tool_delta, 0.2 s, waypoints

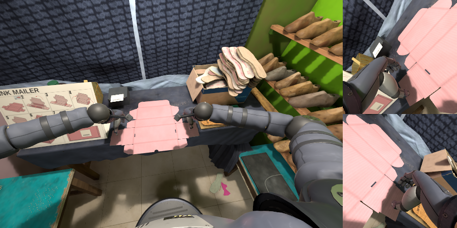R 95 581 422, 4 100 -4, -25 5 97, 55, tips 15 12 124, 21 82 125, 4 83 125, -12 83 122, -27 85 109. L -270 558 383, -13 99 -10, -2 -11 -99, 69, tips 15 -5 124, 21 -89 125, 4 -89 125, -12 -90 122, -28 -91 108. Base. Head -10 50. Camera 1375, 0 77 64, 100 0 0

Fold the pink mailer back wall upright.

R499485511492519504499t500499500i500501500m500500500r500500500l500500500 L514494457500499498501t500500500i500500500m500500500r500500500l500500500 B500500500 E499500
